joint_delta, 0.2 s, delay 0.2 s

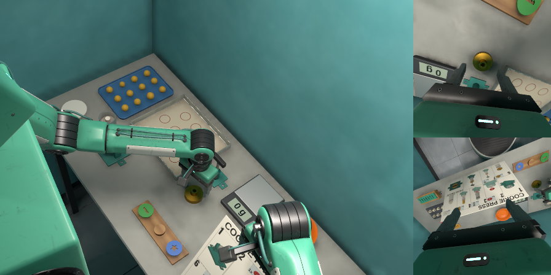R joints 65 50 -73 125 -104 97 -108, 459 -201 397, 0 0 -100, 0 100 0, 110. L joints 20 17 -35 78 25 -87 49, 550 187 71, 0 0 -100, -35 94 0, 75. Torso joints 896. Base. Camera 131 -398 1281, 35 48 -80, 87 -48 9

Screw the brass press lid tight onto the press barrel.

R500500500499500500500500 L498499500489499512497500 B500500500
